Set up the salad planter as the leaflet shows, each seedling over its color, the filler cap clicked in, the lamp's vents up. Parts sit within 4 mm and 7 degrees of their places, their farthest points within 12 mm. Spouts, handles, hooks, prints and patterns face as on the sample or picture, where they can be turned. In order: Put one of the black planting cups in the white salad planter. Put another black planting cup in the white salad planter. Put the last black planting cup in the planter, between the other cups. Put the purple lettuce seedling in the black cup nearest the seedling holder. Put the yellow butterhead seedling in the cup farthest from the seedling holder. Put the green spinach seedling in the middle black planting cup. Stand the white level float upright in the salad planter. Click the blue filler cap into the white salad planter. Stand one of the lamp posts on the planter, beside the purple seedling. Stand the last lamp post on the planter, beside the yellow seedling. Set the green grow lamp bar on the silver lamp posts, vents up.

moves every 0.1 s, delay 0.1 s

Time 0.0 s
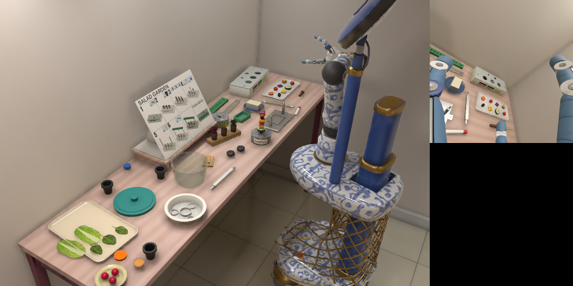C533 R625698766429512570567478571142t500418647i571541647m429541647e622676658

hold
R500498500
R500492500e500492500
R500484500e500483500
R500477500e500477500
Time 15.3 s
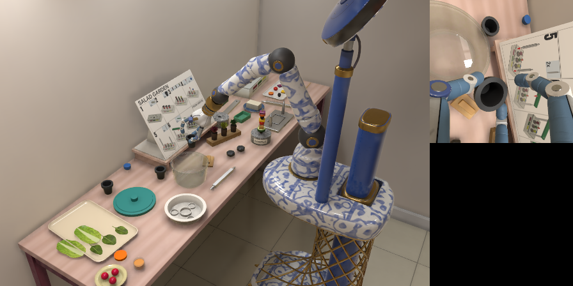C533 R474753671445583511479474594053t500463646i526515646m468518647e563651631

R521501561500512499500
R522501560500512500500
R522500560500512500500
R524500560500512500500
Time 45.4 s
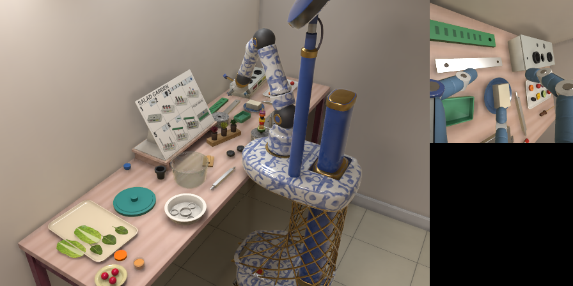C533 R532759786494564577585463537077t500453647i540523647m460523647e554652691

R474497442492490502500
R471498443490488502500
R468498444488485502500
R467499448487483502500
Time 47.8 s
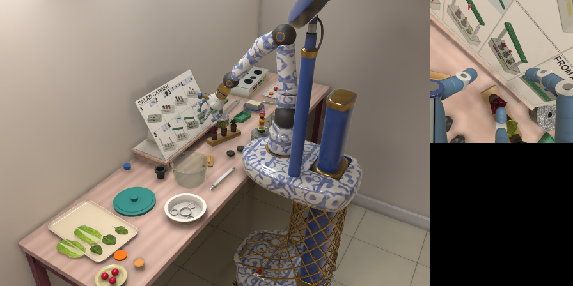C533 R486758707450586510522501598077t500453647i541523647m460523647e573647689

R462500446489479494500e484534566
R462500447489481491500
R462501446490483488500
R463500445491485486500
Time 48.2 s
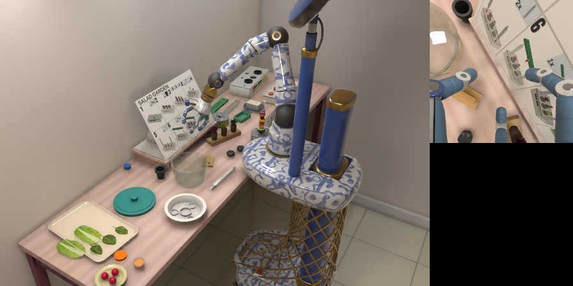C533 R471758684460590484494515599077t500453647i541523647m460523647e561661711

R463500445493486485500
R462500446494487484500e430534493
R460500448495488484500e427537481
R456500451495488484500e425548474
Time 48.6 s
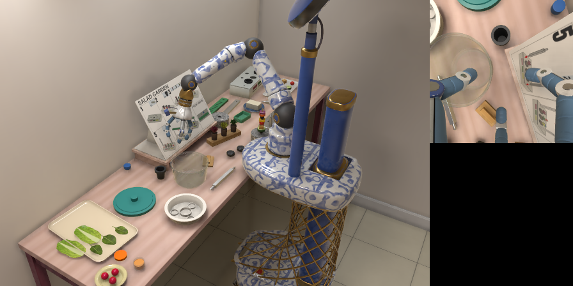C533 R456758661486594469480528594077t500453647i541523647m460523647e532676710

R458500460496490486500e433550469
R465501472498492489500
R477500483499495493500
R489499492
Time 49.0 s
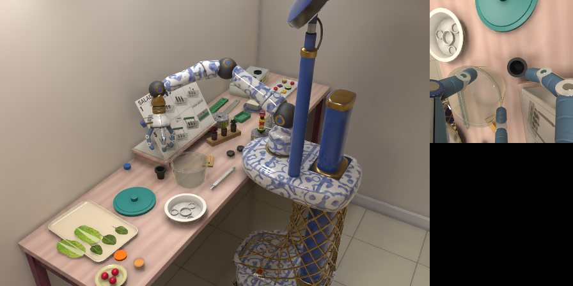C533 R441758646509593464474537589077t500453647i541523647m460523647e509693696

hold
hold
hold
hold
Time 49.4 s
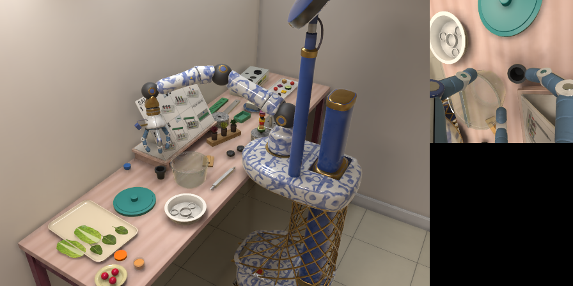C533 R439758645511593464473538589077t500453647i541523647m460523647e509694695

hold
R500499501
hold
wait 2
R500510499
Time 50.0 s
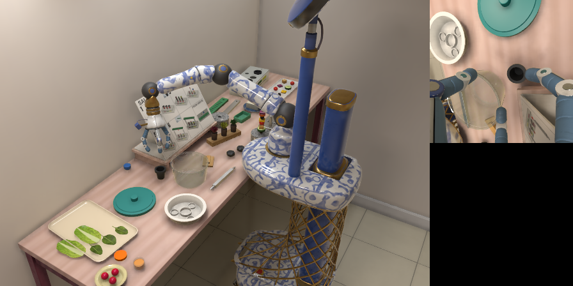C533 R439758645510593464473538589077t500453647i541523647m460523647e509694695

R501522498
R502534496
R502540496
R502540496
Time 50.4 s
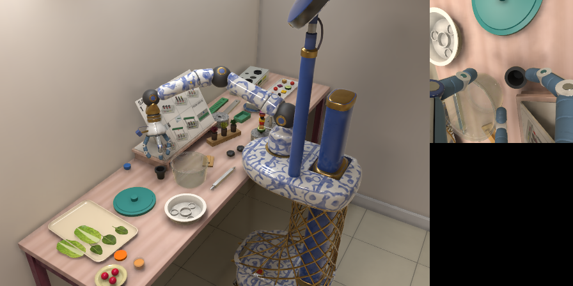C533 R440770644511593464474538589077t500453647i541523647m460523647e507699697

R502538496
R502531497
R502523497
R501512499
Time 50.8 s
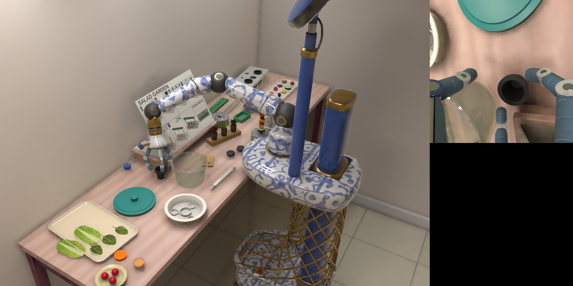C533 R440783642511593464473538589077t500453647i541523647m460523647e505705697

hold
R500500500
hold
Rt500503500i497499500m503499500
Rt500508500i493496500m507496500
Rt500506500i496498500m504498500
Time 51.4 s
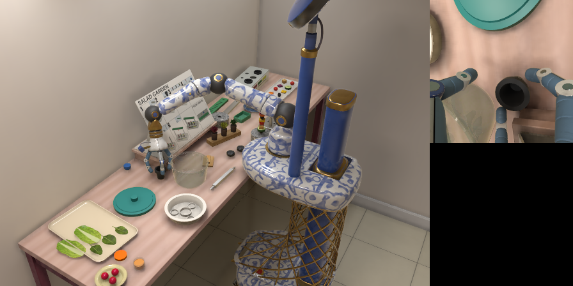C533 R440785642510593464473538589072t500456647i538522647m462522647e505706697

Rt500504499i494497499m506496499
Rt500502500i498499500m502499500
Rt500505500i496497500m505497500
Ri496498500
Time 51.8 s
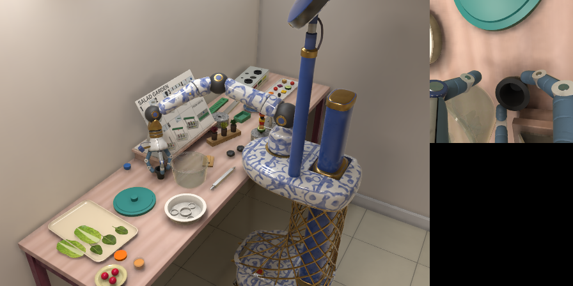C533 R440785642510593464473538589062t500461646i534520647m467519647e505706697

Rt500501500i499499500m501499500
Rt500502500i496498499m505497499
Rt500505499i491495498m509495497
Rt500508498i488494497m512494496
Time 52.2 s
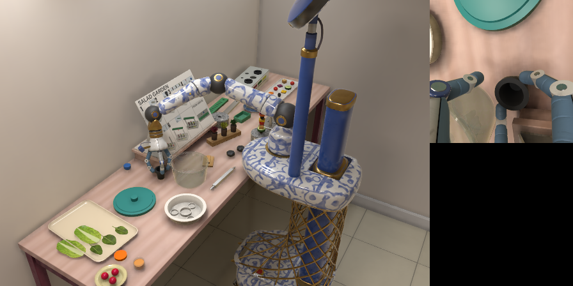C533 R440785642510593464473538589055t500465646i532518646m469517647e505706697

hold
Rt500498501i498502500m501502500
Rt500495502m501504501
hold
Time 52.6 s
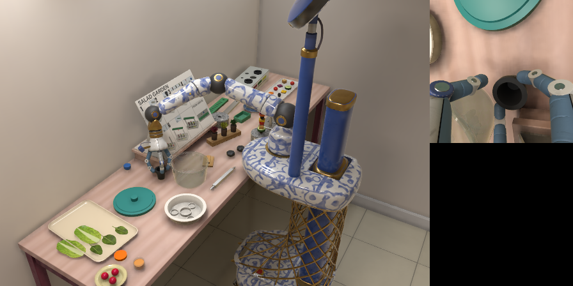C533 R440785642510593464473538589054t500467646i532517647m468517646e505706697

Ri497502500
Rm503501500
Ri496501500
Ri496500500m504500500
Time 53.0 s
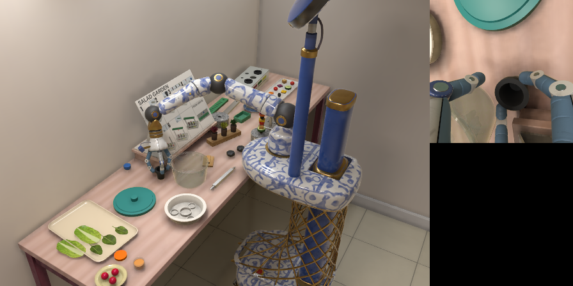C533 R440785642510593464473538589057t500465647i532519647m468519647e505706697

R500497500
R500487500i495499500
R500476500i495499499m505498499
R500463500i495498499
R501455501
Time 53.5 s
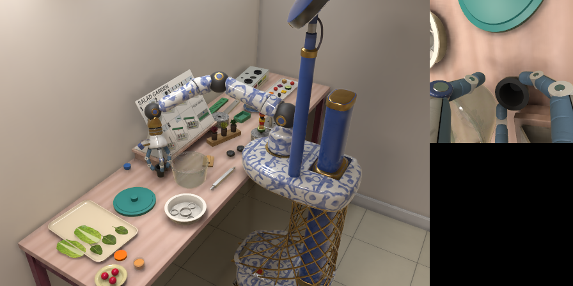C533 R440778642510593464473538589056t500465647i531519647m468519648e507701697

R504450504500501501500i495498499m506498499
R508451509499502503500i494498498m506498498e518469508
R517455518498503506500m507498498
R526460527497504509500e545470537
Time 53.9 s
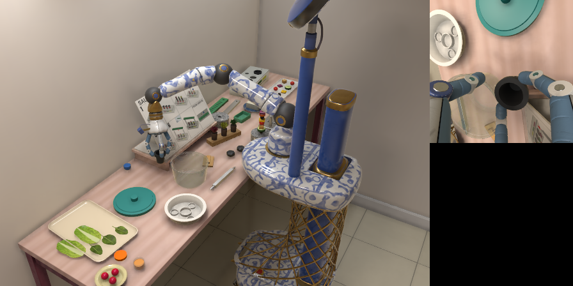C533 R442758645506593463474537589055t500465647i531517647m468518647e515689701

R534465535496505512500e557477547
R537469538495505513500i493499499
R537472538495505513500m507498498
R535475536495505513500
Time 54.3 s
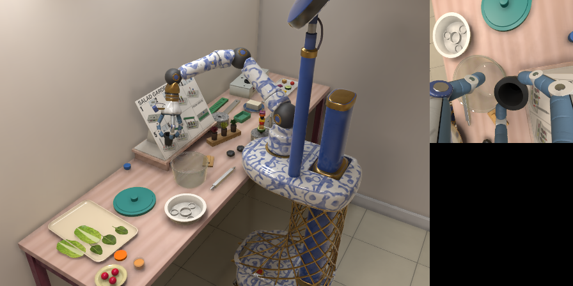C533 R456744659487590459474537589055t500465647i531517647m469518647e541679719

R528481529496504510500
R519487520497503506500i492499498m508499498
R508493509
R502498503500500501500
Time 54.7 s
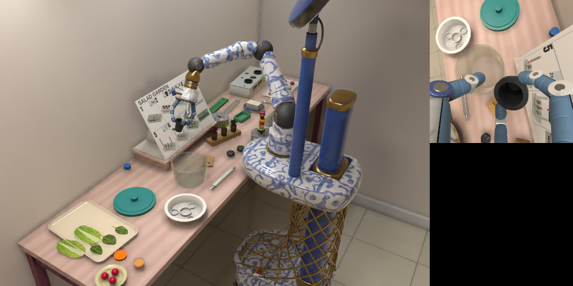C533 R465737669473586456474538589054t500465647i532517647m469517646e558677726

R500500500500500500500i491499498
R500500500
Rm508500499
B499497500
